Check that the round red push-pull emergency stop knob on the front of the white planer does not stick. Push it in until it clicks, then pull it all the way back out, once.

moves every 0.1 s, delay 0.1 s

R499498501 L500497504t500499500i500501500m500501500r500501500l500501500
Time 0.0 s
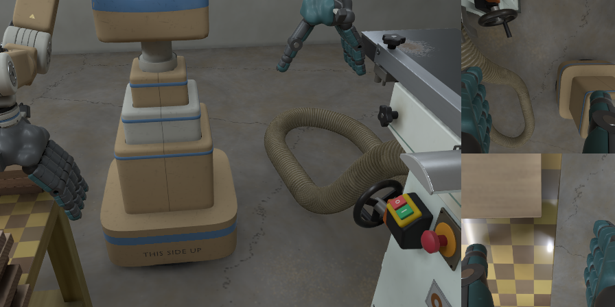C533 R399638418499600501599501512156t500404681i543593684m514593684r486593684l457593684e380588497 L558602511500600500401500487156t500597680i543407683m514407683r486407683l457407683e589522587

R503498502 L498498501498499501500t500494500i500506500m500506500r500506500l500506500
R509498502499499500500 L495500496495498503500t500488500i500512500m500512500r500512500l500512500
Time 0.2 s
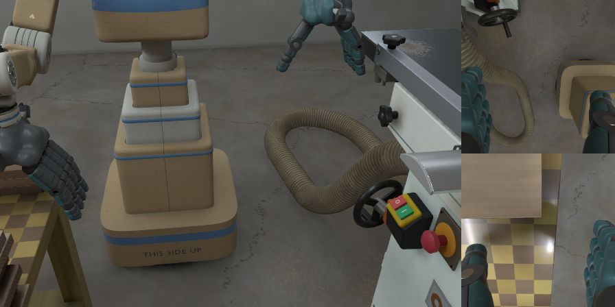C533 R399638418499600501599501512156t500404681i543593684m514593684r486593684l457593684e380588497 L558601511500600501401500487156t500596680i543407683m514407683r486407683l457407683e589522587

R517498502498497500500 L490503489492496505500t500488500i500512500m500512500r500512500l500512500
R524498503498496500500 L485505481488494507500t500490500i500511500m500511500r500511500l500511500
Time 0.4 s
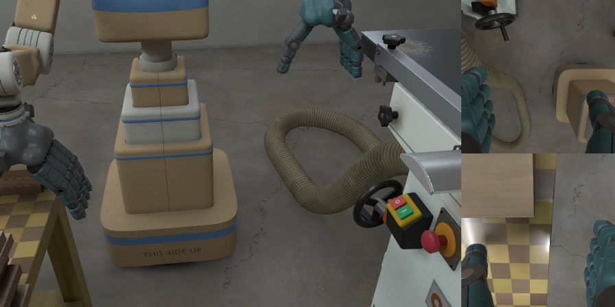C533 R402637418499600500599501513156t500404681i543593684m514593684r486593684l457593684e381588497 L557602509497600496401496485148t500589681i543415684m514415684r486415684l457415684e589519588

R528497504498496500500 L485507476485494509500t500490499i500511500m500511500r500511500l500511500
R528496504498496500500 L486507475485494509500t500490500i500511500m500511500r500511500l500511500
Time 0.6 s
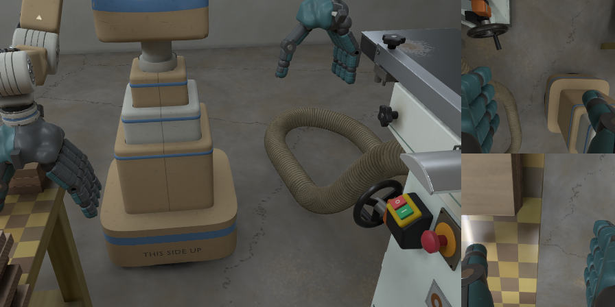C533 R408637419499600498599501516156t500404681i543593684m514593684r486593684l457593684e385589498 L553605503491599486402489481135t500583681i543422684m514422684r486422684l457422684e589522588

R528496505498496499500 L487506475485493509500t500490500i500511500m500511500r500511500l500511500
R528496505498496499500 L488506475484493510500t500490500i500511500m500511500r500511500l500511500
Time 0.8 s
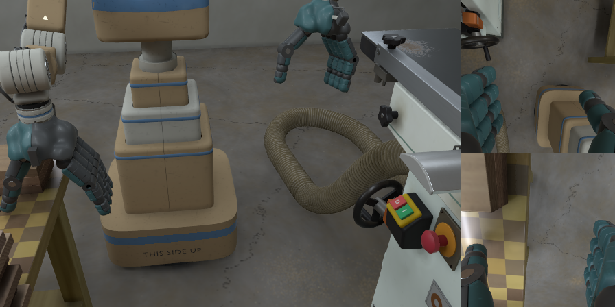C533 R414637419499600497598501519156t500404681i543593684m514593684r486593684l457593684e389589498 L550607497486596475405480478123t500577681i543429684m514429684r486429684l457429684e589525589

R527495506498496499500 L491506475484494510500t500490500i500511500m500511500r500511500l500511500
R527495506498496499500 L492505475484494509500t500490500i500511500m500511500r500511500l500511500
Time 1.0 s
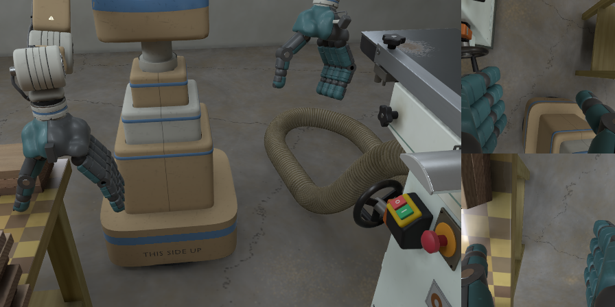C533 R420636420500600495598501522156t500404681i543593684m514593684r486593684l457593684e393590499 L548609491480591463407470476112t500573681i543435684m514435684r486435684l457435684e590530591

R528495507498496499500 L493504476484494509500t500490500i500511500m500511500r500511500l500511500
R528494507497496499500 L494503476484494510500t500490500i500511500m500511500r500511500l500511500
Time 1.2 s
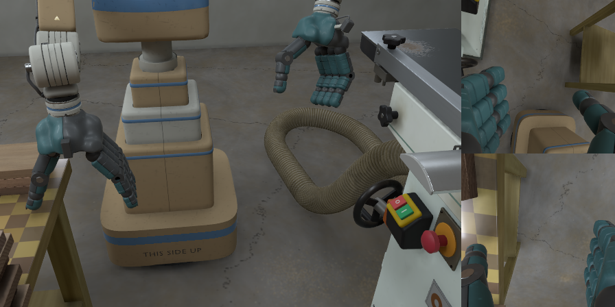C533 R427635421500600494597501525156t500404681i543593684m514593684r486593684l457593684e397590500 L546610485476585452411461476100t500567681i543442684m514442684r486442684l457442684e590538593

R526493507497496499500 L496502477484494510500t500490500i500511500m500511500r500511500l500511500
R526492507498496499500 L497502477484493509500t500490500i500511500m500511500r500511500l500511500
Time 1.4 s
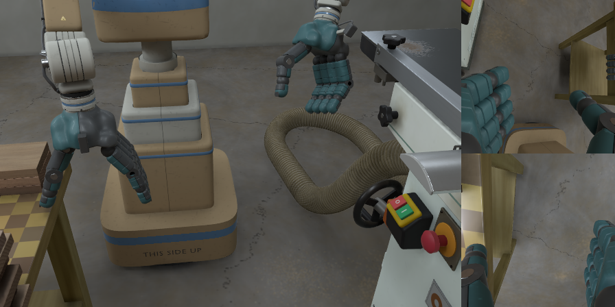C533 R433634423501600491596501528156t500404681i543593684m514593684r486593684l457593684e401591502 L545611479472576442415452478088t500562681i543448684m514448684r486448684l457448684e589546595

R525492507498497499500 L498501478484493509500t500490500i500505500m500505500r500505500l500505500
R524492507498497499500 L499501478484493509500t500489500i500505500m500505500r500505500l500505500
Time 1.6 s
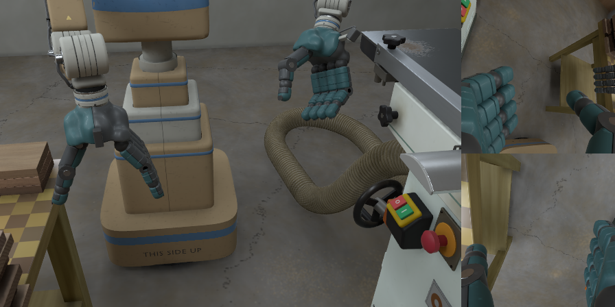C533 R439633424502599490595501531156t500404681i543593684m514593684r486593684l457593684e405591503 L545612474470567432420444480077t500557681i543454684m514454684r486454684l457454684e587556597

R519493506498497499500 L501501479484492509500t500495500i500501500m500501500r500501500l500501500
R513495505 L501500479484492509500t500496499i500505499m500505499r500505499l500505499
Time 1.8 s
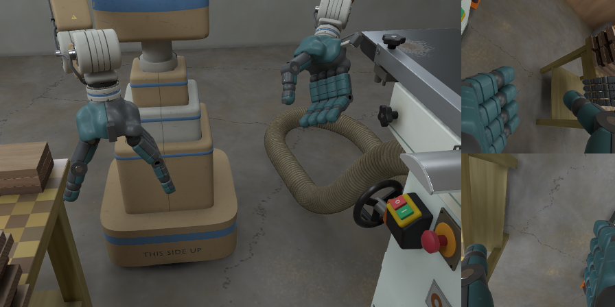C533 R444632425503599489594501533156t500404681i543593684m514593684r486593684l457593684e408591504 L545613468470556423425436483070t500552681i543456684m514456684r486456684l457456684e583566599

R506497504 L501500480484492509500i500501499m500501499r500501499l500501499
L501499480484491508500t500495500i500501500m500501500r500501500l500501500
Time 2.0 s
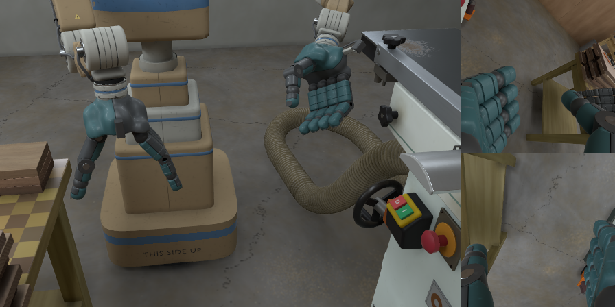C533 R447631426503599488594501534156t500404681i543593684m514593684r486593684l457593684e410591505 L546613464471545415431429486067t500550681i543458684m514458684r486458684l457458684e578577601

L502498480485490508500t500496499i500501500m500501500r500501500l500501500
L502497480485490508500t500490499i500504500m500504500r500504500l500504500
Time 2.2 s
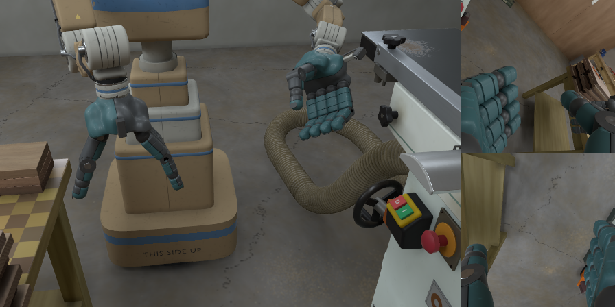C533 R447631426503599488594501534156t500404681i543593684m514593684r486593684l457593684e411591505 L546613459474533409436424491065t500549681i543458683m514458683r486458683l457458683e572587601

L503497481485490507500t500499500i500501500m500501500r500501500l500501500
L503497481486489507500t500499500i500499500m500499500r500499500l500499500
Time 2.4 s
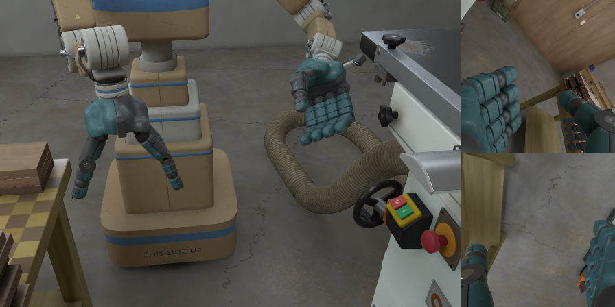C533 R447631426503599488594501534156t500404681i543593684m514593684r486593684l457593684e411591505 L547613454480521404441419495059t500545680i543460683m514460683r486460683l457460683e565596600

L503496480486488508500
L503494480487488508500i500498500m500498500r500498500l500498500
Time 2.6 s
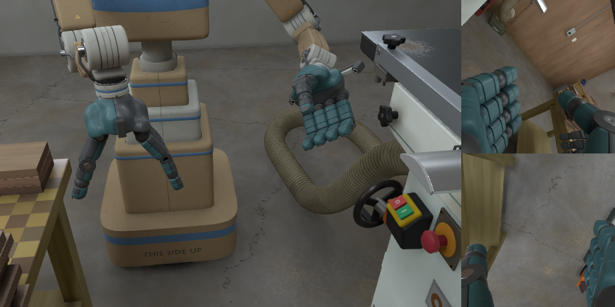C533 R447631426503599488594501534156t500404681i543593684m514593684r486593684l457593684e411591505 L549612450487510401446416499060t500545680i543459683m514459683r486459683l457459683e557603598

L504494480487487507500
R500498501 L504493480488487507500
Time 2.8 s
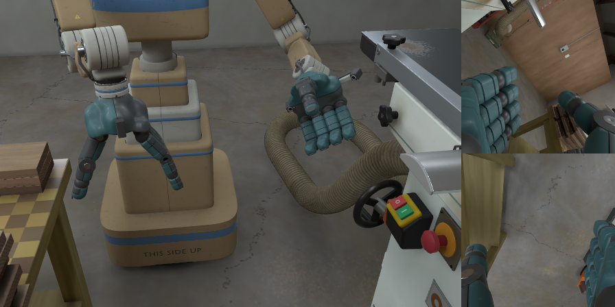C533 R447631426503599488594501534156t500404681i543593684m514593684r486593684l457593684e411591505 L550611445496499400451413503061t500545680i543458683m514458683r486458683l457458683e549610595

L505492480489487507500
L505492480489486507500
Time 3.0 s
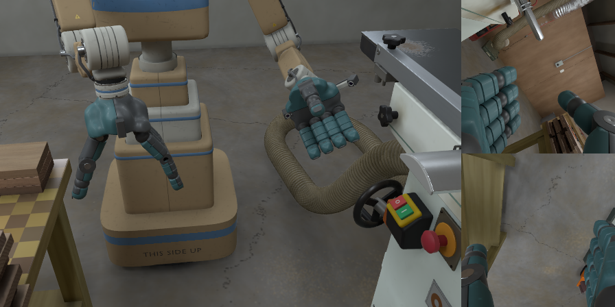C533 R447631426503599488594501534156t500404681i543593684m514593684r486593684l457593684e411591505 L551610441506490401455411506061t500545680i543458683m514458683r486458683l457458683e541615590

L505492480490485507500
L505491480491485508500
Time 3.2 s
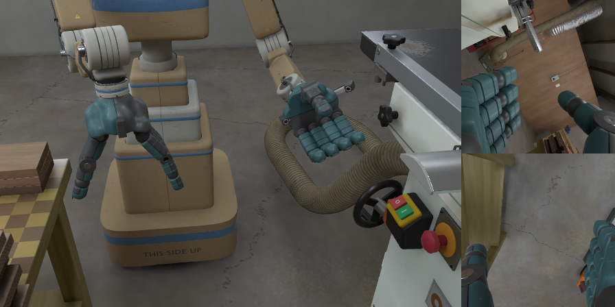C533 R447631426503599488594501534156t500404681i543593684m514593684r486593684l457593684e411591505 L552609437514484402458410509061t500545680i543458683m514458683r486458683l457458683e534618584

L506490480492485508500
L505490479492485508500
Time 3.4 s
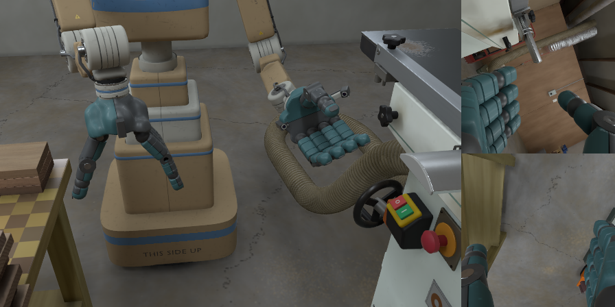C533 R447631426503599488594501534156t500404681i543593684m514593684r486593684l457593684e411591505 L554607432529477407463408511061t500545680i543458683m514458683r486458683l457458683e528620577

L505489479492485508500
L505488480493485509500
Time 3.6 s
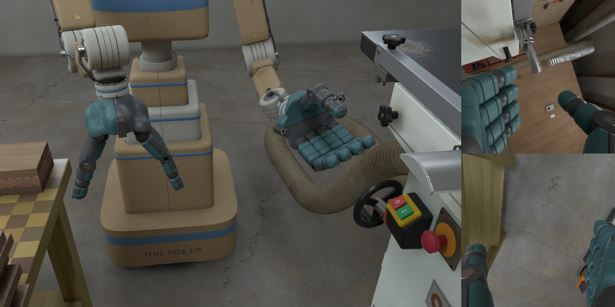C533 R447631426503599488594501534156t500404681i543593684m514593684r486593684l457593684e411591505 L556605427540474412467407513061t500545680i543458683m514458683r486458683l457458683e522620569

L505487482494486509500
L504488484495487507500
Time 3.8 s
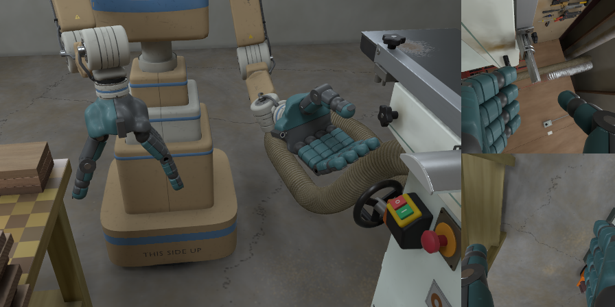C533 R447631426503599488594501534156t500404681i543593684m514593684r486593684l457593684e411591506 L558603423551472419471405515061t500545680i543458683m514458683r486458683l457458683e518619561

L503490489497490505500
L501492493498493504500
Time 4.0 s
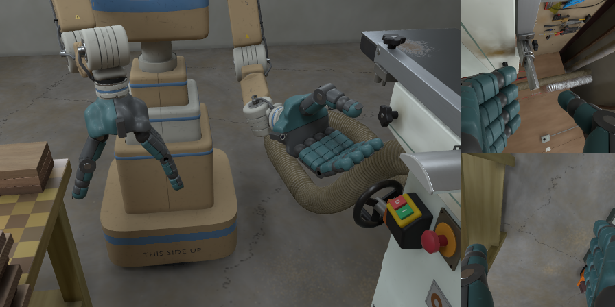C533 R447631426503599488594501534156t500404681i543593684m514593684r486593684l457593684e411591506 L559601420560472425474405516061t500545680i543458683m514458683r486458683l457458683e515618553

L500495497499496503500
hold
